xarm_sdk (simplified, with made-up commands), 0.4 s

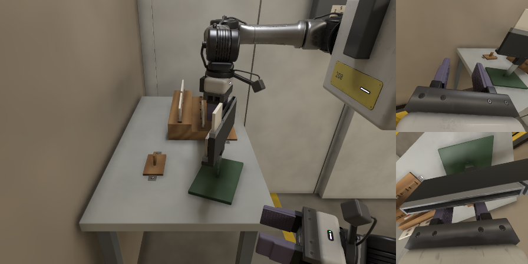R 456 41 194, 2 4 -100, 35 94 4, 43. L 399 367 143, 94 -35 1, -35 -94 0, 48. Base. Camera 523 624 474, -3 -87 -50, -100 2 2
right.set_servo_cartesian([455.6, 40.8, 194.0, 177.6, 0.1, 159.4])
right.set_gripper_position(388)
left.set_servo_cartesian([399.2, 367.1, 142.6, -5.9, -89.2, 165.4])
left.set_gripper_position(430)
base.move(0.0, 0.0, 0.0)

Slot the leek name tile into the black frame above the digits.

right.set_servo_cartesian([457.7, 35.1, 227.8, 177.2, -0.2, 155.4])
left.set_servo_cartesian([399.2, 367.0, 142.6, -8.4, -89.2, 167.9])
